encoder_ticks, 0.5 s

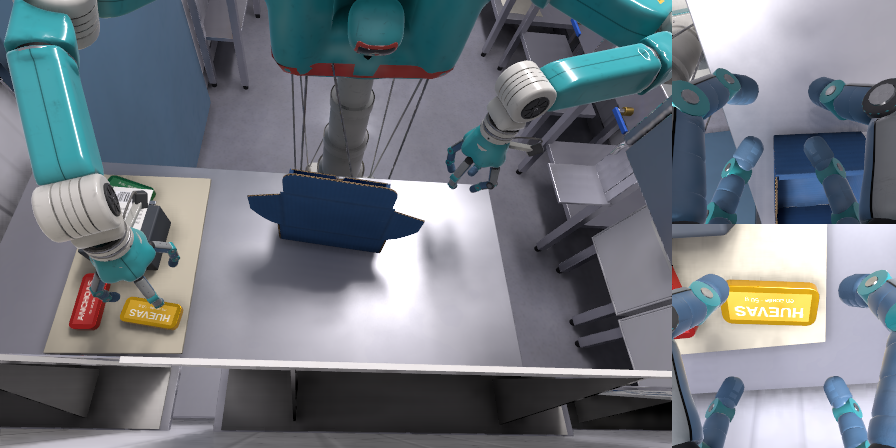R joints 87 61 -96 65 106 -71 -17, 577 -412 1029, 7 -1 -100, 81 58 5, 84, tips 0 -49 123, 48 0 123, 0 49 123, -49 0 123. L joints 79 59 -76 123 -94 79 116, 385 175 1035, 7 -7 -99, 81 58 2, 44, tips 0 28 123, 29 0 123, 0 -29 123, -28 0 123. Torso joints 532. Base. Camera 790 -158 1649, -44 10 -89, 6 99 8
3036,2746,951,2792,3256,1237,1852,84,0,-49,123,48,0,123,0,49,123,-49,0,123,2949,2716,1189,3445,981,2943,3370,44,0,28,123,29,0,123,0,-29,123,-28,0,123,532,0,0,2048

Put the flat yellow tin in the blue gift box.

2918,2609,983,2543,3253,1295,1747,84,0,-49,123,49,0,123,0,49,123,-49,0,123,2949,2716,1189,3445,981,2943,3370,44,0,28,123,30,0,124,0,-29,123,-29,0,123,532,0,0,2048
